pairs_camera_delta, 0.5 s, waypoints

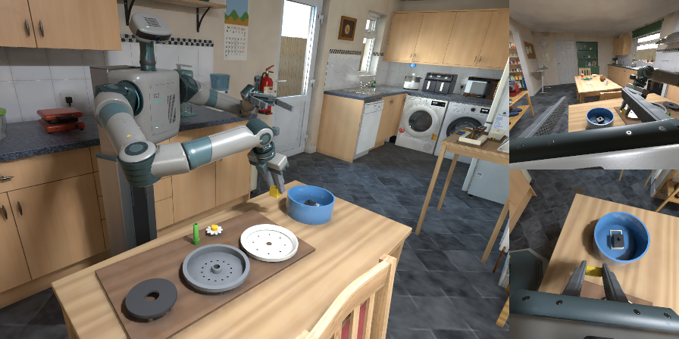R 78 64 1070, 25 67 70, 78 29 -56, 36. L 103 -270 1293, 50 42 -76, -84 3 -54, 128. Base. Camera 583, 6 -92 -38

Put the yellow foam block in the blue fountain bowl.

R: position x=+147 y=-12 z=+79 rotation rx=-3.8 ry=-7.4 rz=-3.9 grip=-36 | L: position x=+0 y=+0 z=+0 rotation rx=+0.0 ry=+0.1 rz=-0.1 | base forward=+0 left=+0 turn_left=+0.0
